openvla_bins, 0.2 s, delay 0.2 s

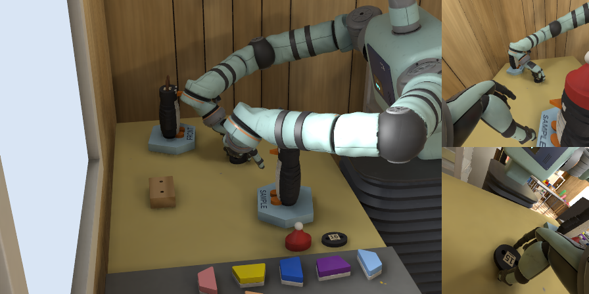R 48 22 1706, 12 81 58, 84 23 -49, 33, tips 13 8 104, 13 70 105, 6 37 53. L 58 26 1394, 38 61 70, 69 31 -65, 44, tips 13 0 104, 13 -77 105, 5 -36 62. Base. Camera 805, -2 -89 -45

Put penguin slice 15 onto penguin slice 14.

128 116 121 131 145 134 158 128 127 128 128 129 128 128 128 130 128 128 128 128 128 128 140 128 128 128 128 128 128 128 128 128 128 128 128
